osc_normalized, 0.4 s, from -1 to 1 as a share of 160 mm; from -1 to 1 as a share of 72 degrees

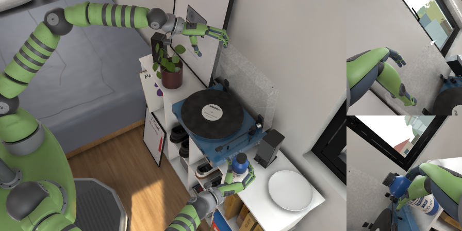R 774 -407 147, 72 68 -12, 69 -73 1, 62, tips 13 4 147, 22 80 145, 5 82 145. L 881 -39 410, 52 -25 -82, -61 56 -56, 102, tips 15 18 143, 23 -99 144, 6 -99 144. Camera 318 -763 1158, 28 54 -79, 87 -49 -3

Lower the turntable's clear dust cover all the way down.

[0.240, 0.021, -0.068, 0.000, 0.000, 0.000, 0.20, 0.009, -0.004, 0.002, 0.000, 0.000, 0.000, 0.000, 0.000, 0.000, 0.232, 0.077, -0.003, -0.071, -0.001, 0.190, -0.74, 0.000, 0.000, 0.000, 0.000, 0.000, 0.000, 0.000, 0.000, 0.000]
